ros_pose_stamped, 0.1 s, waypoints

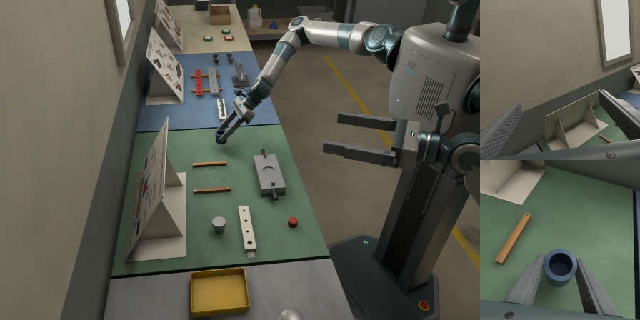R 587 -527 920, 68 -7 -73, -11 -99 0, 50. L 585 184 1363, 66 -74 -7, -75 -66 -5, 128. Base. Camera 1071 744 1829, -33 -72 -61, -91 41 0
right_pose: {position: {x: 0.5871, y: -0.5273, z: 0.9196}, orientation: {x: 0.929, y: -0.051, z: 0.365, w: 0.020}}
right_gripper: {position: 0.0496}
left_pose: {position: {x: 0.5854, y: 0.1842, z: 1.3627}, orientation: {x: 0.661, y: -0.316, z: 0.628, w: 0.263}}
left_gripper: {position: 0.1280}
base: {forward: 0.0000, left: 0.0000, turn_left: 0.000}

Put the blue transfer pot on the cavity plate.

right_pose: {position: {x: 0.5608, y: -0.4389, z: 0.9296}, orientation: {x: 0.927, y: 0.081, z: 0.364, w: -0.034}}
right_gripper: {position: 0.0396}
left_pose: {position: {x: 0.5850, y: 0.1849, z: 1.3627}, orientation: {x: 0.660, y: -0.315, z: 0.629, w: 0.263}}
base: {forward: 0.0004, left: -0.0002, turn_left: 0.000}
